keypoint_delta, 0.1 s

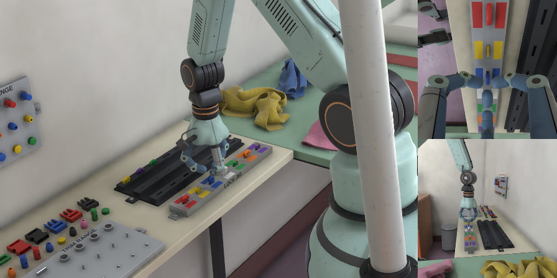R -54 809 1387, 0 100 0, -40 0 92, 17, tips 0 -16 132, 14 9 132, -14 8 132. Base. Camera 855, -3 46 89, 100 7 0

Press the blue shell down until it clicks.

R500500500496500508504500492t500505500i496498501m504498500
